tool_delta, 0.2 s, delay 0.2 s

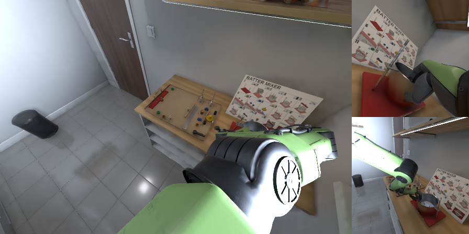R 410 634 336, 51 84 16, 80 -54 26, 23, tips 15 28 124, 23 66 125, 6 67 125, -10 40 65. Base. Head -41 53. Camera 722, 0 80 61, 100 0 0

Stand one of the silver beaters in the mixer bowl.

R500525462500500500501t500500500i500501500m500501500r500500500 B500500500 E500500
